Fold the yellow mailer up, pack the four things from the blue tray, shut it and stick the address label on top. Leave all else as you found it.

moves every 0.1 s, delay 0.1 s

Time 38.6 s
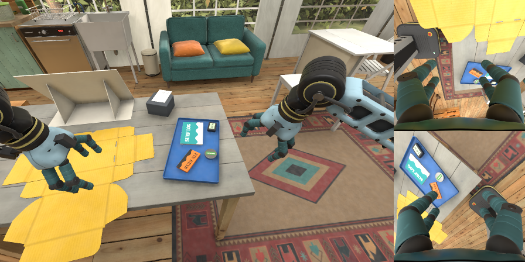C545 R545593330484596523569528433073t519457631i519545631m481545631r481455631e615568284 L432593307519597516486487598073t519543631i519455632m481455632r481545632e375564248 E494546

Rt500512500i500489500m500489500r500511500 Lt500489500i500511500m500511500r500489500
Rt500512500i500489500m500489500r500511500 Lt500489500i500511500m500511500r500489500
Rt500512500i500488500m500488500r500512500 Lt500488500i500511500m500511500r500489500
Rt500505500i500488500m500488500r500512500 L500500502t500495499i500512499m500512499r500488499
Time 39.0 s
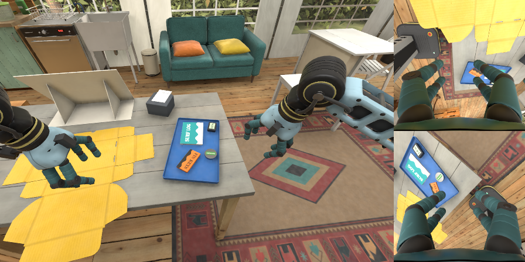C545 R545593330484596523569528433045t519472631i519532631m481532631r481468631e615568284 L432593307519597516486487598046t519529632i519467632m481467632r481533632e375564248 E494546

Rt500505500i500494500m500494500r500505500 Lt500494499i500505499m500506499r500494499
Ri500495500m500495500r500505500 Lt500496500i500506500m500506500r500494500
Rt500506499i500493498m500493498r500507498 L500501503t500497499i500504499m500504499r500496499
Rt500501500i500498500m500498500r500502500 Lt500491498i500515496m500515496r500485496
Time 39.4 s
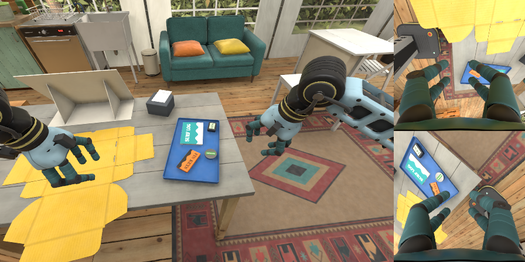C545 R545593330484596523569528433031t519477631i519524631m481524631r481476631e615568284 L432593307519597516486487598033t519524631i519475631m481476631r481525631e375564248 E494546

Ri500499500m500499500r500501500 Lt500497499i500505499m500505499r500495499
Lt500493498i500510497m500510497r500490497
Lt500504502i500495502m500494502r500506502 B500502500
B499508500
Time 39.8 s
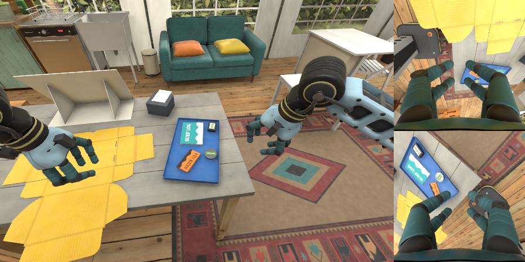C545 R545593330484596523569528433030t519477631i519523631m481523631r481477631e614568284 L432593307519597516486487598018t519518629i519483629m481484629r481516629e374564247 E494546

B498517501
Lt500502500 B498527501
B497536501
B496544502
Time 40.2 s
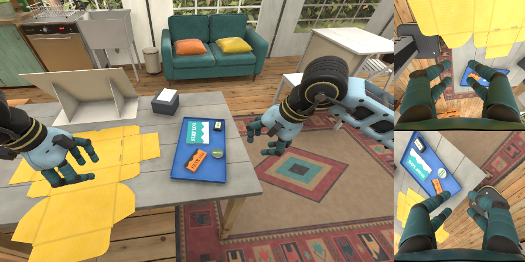C546 R547593327484596522569527433030t519477631i519523631m481523631r481477631e619566279 L433593305520597516486487598029t519523631i519478631m481477631r481523631e378563243 E494546

R508499495500500501500 L508496496501500501500 B496551502
B495556502
R501502502 B495561502
B494565502
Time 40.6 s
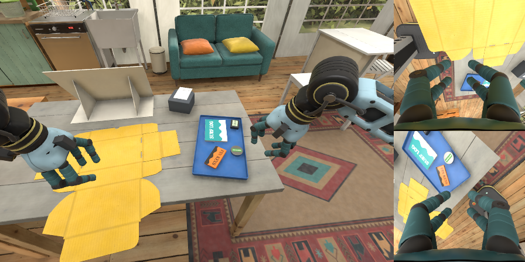C546 R548592327483596523568528433030t519477631i519523631m481523631r481477631e619566278 L434592305519597517486486598029t519523631i519477631m481477631r481523631e377563245 E494546

B494567502
B494568502
B495568502
B495566502
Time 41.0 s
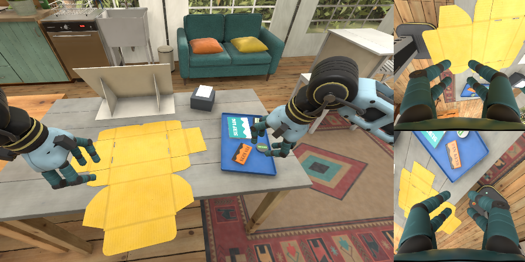C546 R548592327484596523569528433030t519477631i519523631m481523631r481477631e621566278 L435592305519597517486486598029t519523631i519477631m481477631r481523631e378563245 E494546

B494562502
B494558502
B496552501
B496546501
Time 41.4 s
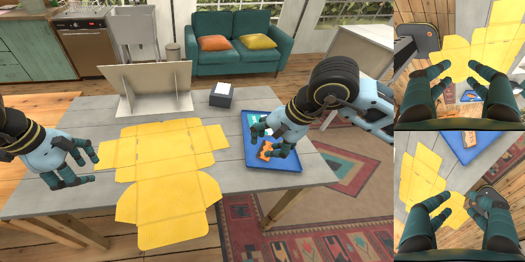C547 R546593324483596522568528432030t519477631i519523631m481523631r481477631e617565273 L433592302518597516486486598029t519523631i519477631m481477631r481523631e374561237 E494546

B496539501
B497531501
B498521501
B499512501
